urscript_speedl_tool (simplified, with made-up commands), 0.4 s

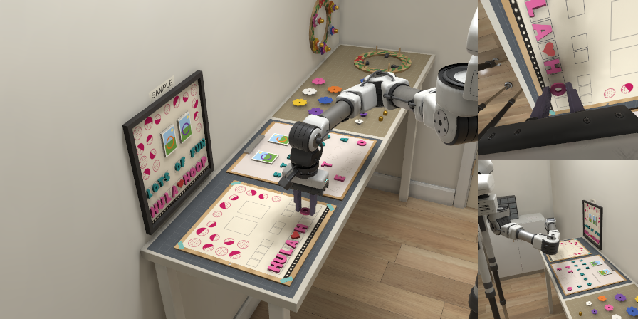R 111 887 1116, 0 100 1, -88 0 47, 29. Base. Camera 929, -4 54 84, 100 7 0

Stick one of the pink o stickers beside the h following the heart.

speedl(in_tool([0.011, -0.003, 0.002, 0.00, 0.00, 0.00]), a=5)
rq_move(196)
set_base([0.000, 0.000, 0.000])
